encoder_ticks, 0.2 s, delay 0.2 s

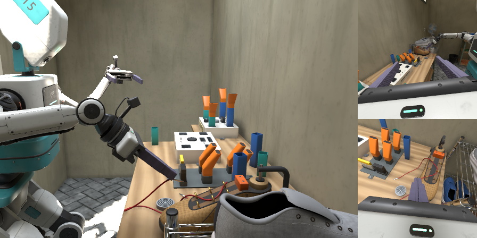R joints 50 91 -45 110 -102 49 20, 544 -456 137, 74 6 -67, 8 -100 1, 0. L joints 33 50 18 101 -58 89 -31, 439 274 323, 32 -94 -15, -94 -33 7, 128. Torso joints 215. Base. Camera 445 -1091 431, 18 96 -22, 98 -18 1
2621,3088,1534,3304,883,2601,2273,0,2426,2620,2256,3196,1390,3063,1696,128,215,0,0,2048

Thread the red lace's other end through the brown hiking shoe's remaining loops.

2582,3093,1508,3243,784,2554,2391,0,2426,2620,2256,3195,1390,3063,1696,128,215,0,0,2048
